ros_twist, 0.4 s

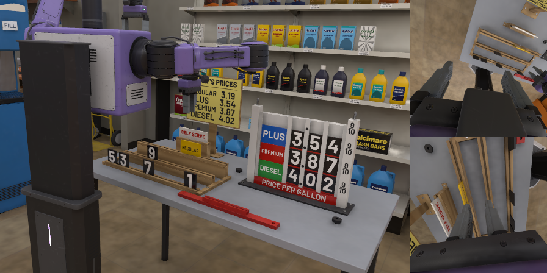R 420 -156 279, 0 -1 -100, -98 18 0, 26. L 530 180 563, 0 0 -100, 0 -100 0, 94. Base. Camera -872 -810 558, 88 39 -26, 42 -91 4

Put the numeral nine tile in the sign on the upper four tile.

right_twist: {linear: {x: -0.002, y: 0.208, z: -0.130}, angular: {x: 0.00, y: 0.00, z: 0.00}}
right_gripper: {position: 0.026}
left_twist: {linear: {x: 0.000, y: 0.000, z: 0.000}, angular: {x: 0.00, y: 0.00, z: 0.00}}
left_gripper: {position: 0.094}
cmd_vel: {linear: {x: 0.000, y: 0.000}, angular: {z: 0.000}}
